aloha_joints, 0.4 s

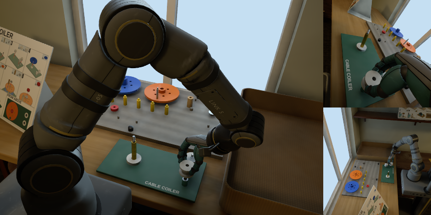R joints 51 27 -6 112 38 70 -119, 299 -199 85, -20 18 -96, 71 71 -2, 32, tips 12 16 105, 20 61 105, 5 61 105. Torso joints 574. Base. Camera -213 -290 613, 78 26 -56, 34 -94 4
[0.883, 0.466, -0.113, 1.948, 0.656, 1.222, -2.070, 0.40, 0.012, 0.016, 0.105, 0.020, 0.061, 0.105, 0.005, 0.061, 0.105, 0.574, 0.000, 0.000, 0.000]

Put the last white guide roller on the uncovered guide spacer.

[0.889, 0.490, -0.139, 1.945, 0.707, 1.256, -2.141, 0.22, 0.013, 0.023, 0.103, 0.019, 0.057, 0.105, 0.005, 0.057, 0.104, 0.574, 0.000, 0.000, 0.000]
